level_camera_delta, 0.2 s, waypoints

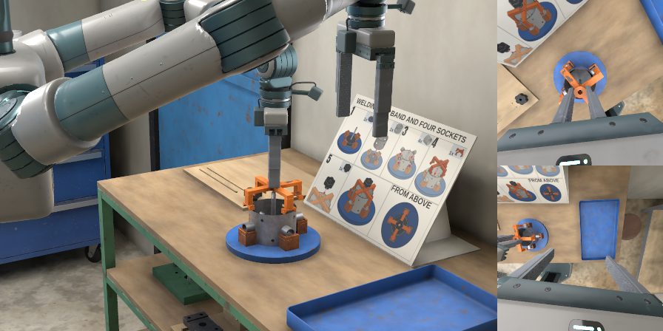R 198 389 1409, 0 100 0, 35 0 -94, 128. L 56 599 1685, -1 100 0, -1 0 -100, 29. Camera 751, 0 32 95, 100 0 0

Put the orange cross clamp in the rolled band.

R500500500 L499511500500500500471
